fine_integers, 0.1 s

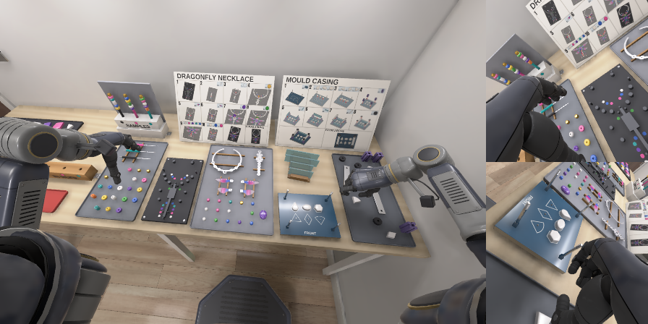R 449 -347 65, 5 1 -100, 0 100 1, 18, tips 17 23 107, 17 70 108, 6 44 74, -10 40 66, -21 39 59. L 404 368 230, 0 0 -100, -100 0 0, 96, tips 15 12 123, 21 -106 124, 4 -106 125, -13 -107 122, -28 -104 102. Base. Camera 107 6 663, 60 5 -80, 9 -100 0
44910,-34681,6542,-1,30887,144,1842,1662,2343,10684,1724,7019,10778,642,4351,7408,-1032,4024,6572,-2137,3909,5945,40388,36797,22992,22202,-22203,-24,9600,1506,1198,12309,2110,-10566,12424,401,-10619,12530,-1254,-10691,12154,-2814,-10437,10222,0,0,0

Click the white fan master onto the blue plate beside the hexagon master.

45849,-37848,3766,-2454,31150,31,1850,1675,2299,10665,1723,7024,10773,643,4337,7349,-1039,4031,6563,-2098,3898,5957,40364,36807,22992,22193,-22195,-25,9600,1505,1198,12309,2110,-10566,12424,401,-10619,12530,-1254,-10691,12154,-2814,-10436,10222,12,11,2
